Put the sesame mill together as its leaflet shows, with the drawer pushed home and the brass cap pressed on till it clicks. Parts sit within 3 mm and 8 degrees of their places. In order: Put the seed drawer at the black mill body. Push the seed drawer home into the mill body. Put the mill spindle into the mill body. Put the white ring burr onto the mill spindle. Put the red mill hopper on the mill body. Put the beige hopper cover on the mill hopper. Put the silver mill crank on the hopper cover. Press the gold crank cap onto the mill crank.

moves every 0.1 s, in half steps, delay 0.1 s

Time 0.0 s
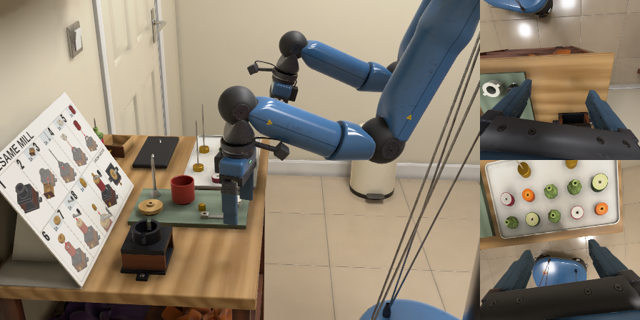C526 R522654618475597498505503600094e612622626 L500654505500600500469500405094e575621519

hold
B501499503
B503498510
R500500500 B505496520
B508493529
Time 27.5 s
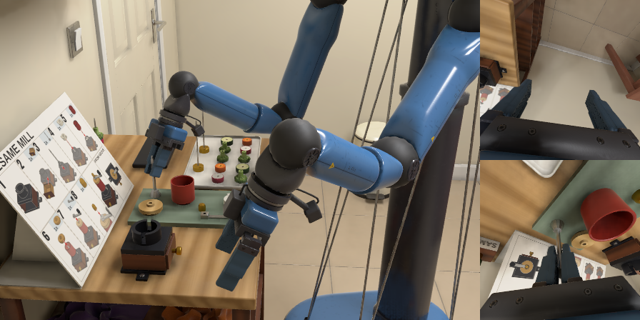C526 R446663564465587465571500429012e532647615 L494637434454588493504495400094e573618489

R503456479
R505452458
R504450436
R506450419
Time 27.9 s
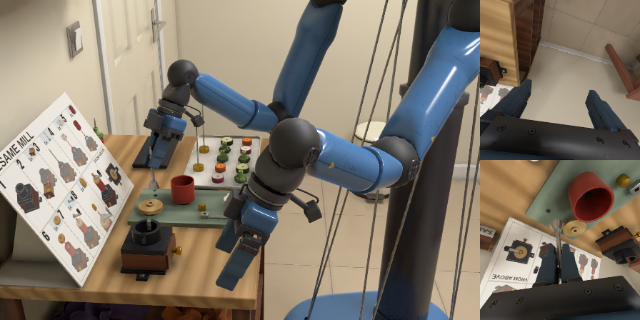C526 R447652555465587465571500429012e526644608 L494637434454588493504495400094e573618489

R509452412
R508456410
R508460408498498500500
R508462408
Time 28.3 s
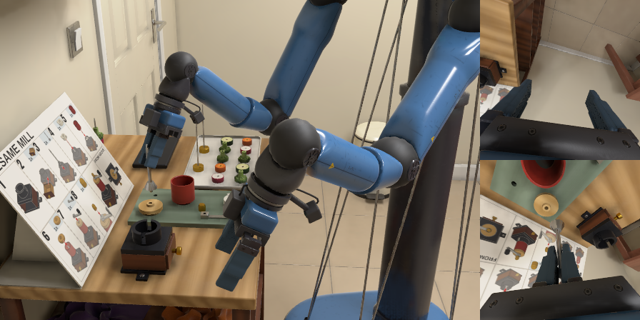C526 R448642534465587464571500430012e520638596 L494637434454588493504495400094e573618489

R507464406
R507470404
R508480402
R507494406
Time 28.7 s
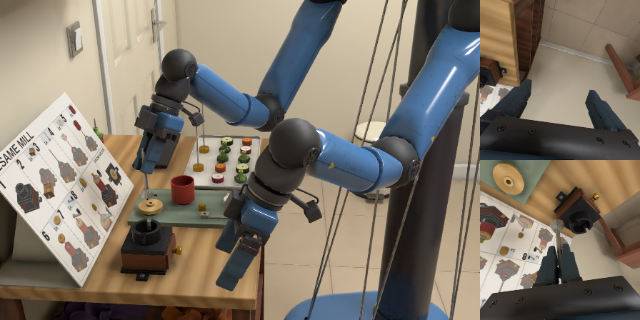C526 R450637516465587464571500430012e518631586 L494637434454588493504495400094e573618489

R506518421
R505540441
R503544469
R500538490
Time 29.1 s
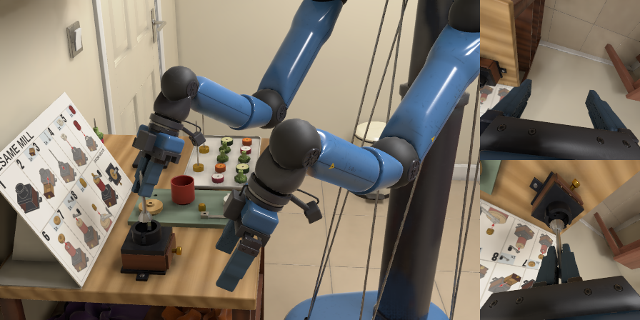C526 R451643499465586464571500430012e518625577 L494637434454588493504495400094e573618489

R500522500500498500500
hold
hold
hold
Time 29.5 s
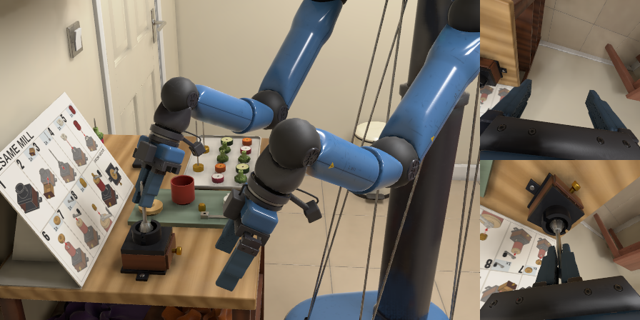C526 R451646499465587464572500430012e519626577 L494637434454588493504495400094e573618489

R500506502
R500512502
R500514502
R500514500
R500514500
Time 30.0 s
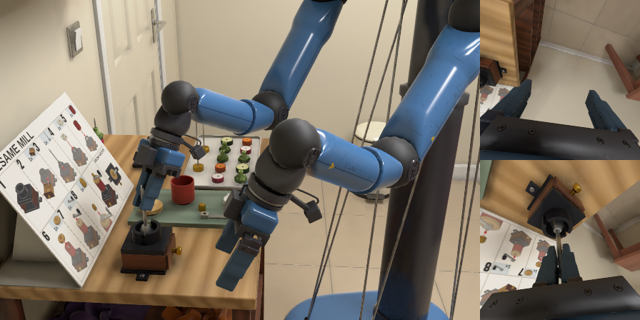C526 R451648499465587464572500430012e519626578 L494637434454588493504495400094e573618489

R500512502
R500510502
R500506500
R500502500
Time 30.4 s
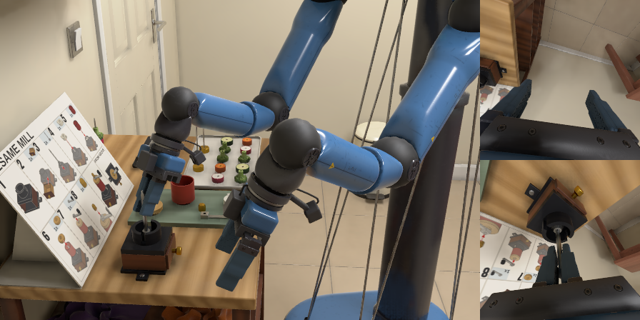C526 R451652499465587464572500430012e519627578 L494637434454588493504495400094e573618489

hold
hold
R500502500500502500519
hold
hold
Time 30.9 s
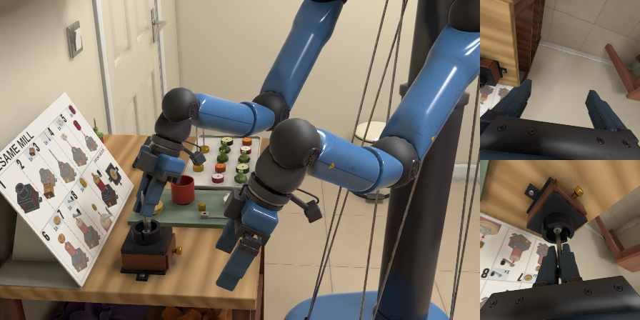C526 R451652499465586464571500430012e520627578 L494637434454588493504495400094e573618489

hold
hold
hold
R508492508500496500500
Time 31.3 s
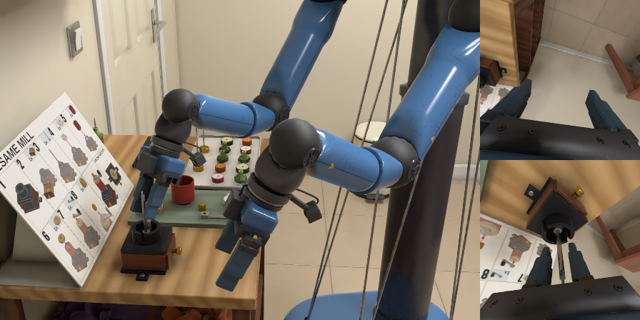C526 R451652499465586464571500430031e520627578 L494637434454588493504495400094e573618489

R517482519502492500500
R531486538502488500535
R549498561502486502500
R561512576504486501500
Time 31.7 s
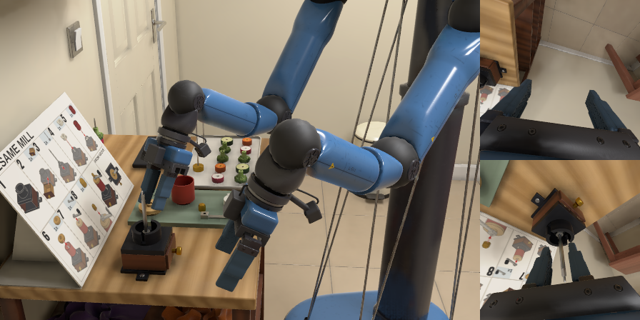C526 R456650505467587463576501435031e521630581 L494637434454588493504495400094e573618489

R564518582504484501500
R566522583504484499500
R566524581502484500500
R566526581502482500500
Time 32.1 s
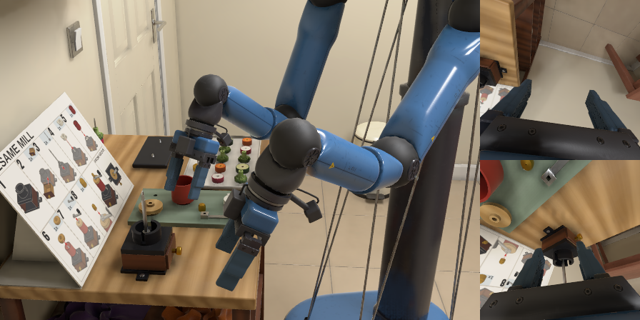C526 R470654523471587461583503444063e532642595 L494637434454588493504495400094e573618489

R566526581502480500500
R568524581500476498500
R570524581498474498500
R564524574498474498500
